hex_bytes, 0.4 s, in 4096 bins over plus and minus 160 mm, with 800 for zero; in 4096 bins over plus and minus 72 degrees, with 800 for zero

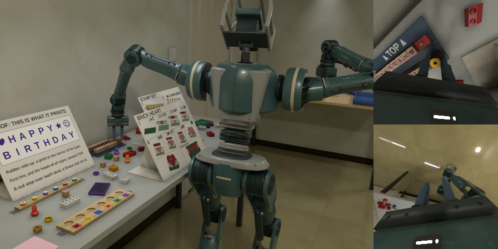R 653 288 1656, 0 100 1, 6 1 -100, 31. L -354 590 1818, -1 100 -1, 97 1 24, 27. Base. Camera 633, 1 27 96, 100 -2 0

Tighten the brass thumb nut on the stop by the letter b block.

800800800800800800B7D7E3835801808804CD2CBE800800800
